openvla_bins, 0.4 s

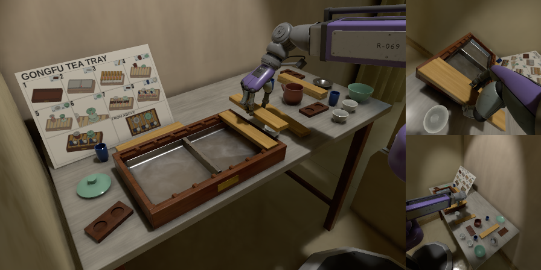R 170 -85 908, 4 81 58, -85 33 -40, 39, tips 15 18 122, 24 72 123, 7 72 123, -8 28 66, -17 31 57. Base. Camera 575, -3 -82 -58

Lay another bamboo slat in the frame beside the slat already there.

76 155 92 128 122 123 67 128 128 128 128 128 128 128 128 128 128 129 127 128 128 128 128 128 128
